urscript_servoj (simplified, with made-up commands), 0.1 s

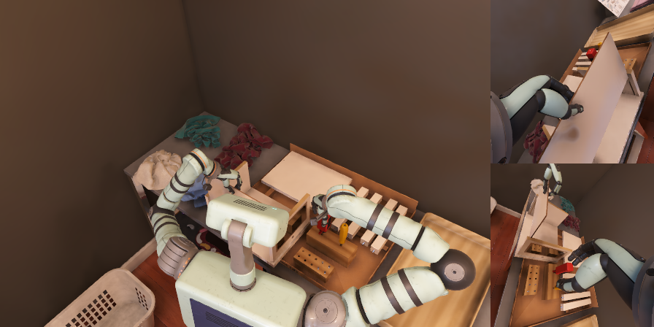R joints 119 82 -67 134 129 -80 67, 348 -106 421, 0 0 -100, 75 66 0, 40, tips 13 13 104, 18 66 106, 3 66 106. L joints 46 55 9 128 133 -132 67, 406 233 344, 0 -8 -100, -76 64 -5, 0, tips 15 -33 104, 18 -48 105, 5 -42 102. Torso joints 234. Base. Camera -373 -312 1373, 62 38 -69, 45 -89 -9
right: servoj([2.0844, 1.4355, -1.1656, 2.3364, 2.2584, -1.3969, 1.1741])
right: rq_move(128)
right: set_thumb([0.013, 0.013, 0.104])
right: set_index([0.018, 0.066, 0.106])
right: set_middle([0.003, 0.066, 0.106])
left: servoj([0.8001, 0.9560, 0.1559, 2.2365, 2.3212, -2.3000, 1.1621])
left: rq_move(255)
left: set_thumb([0.015, -0.033, 0.104])
left: set_index([0.018, -0.048, 0.105])
left: set_middle([0.005, -0.042, 0.102])
set_torso([0.234])
set_base([0.000, 0.000, 0.0000])

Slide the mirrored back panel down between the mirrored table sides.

right: servoj([2.0830, 1.4354, -1.1660, 2.3373, 2.2566, -1.3957, 1.1742])
right: rq_move(127)
right: set_thumb([0.013, 0.012, 0.104])
right: set_index([0.018, 0.066, 0.105])
right: set_middle([0.003, 0.066, 0.105])
left: servoj([0.7473, 0.8993, 0.1679, 2.2653, 2.2791, -2.3280, 1.1510])
left: set_thumb([0.013, -0.047, 0.099])
left: set_index([0.018, -0.044, 0.104])
left: set_middle([0.005, -0.033, 0.096])
set_base([0.000, 0.000, 0.0001])
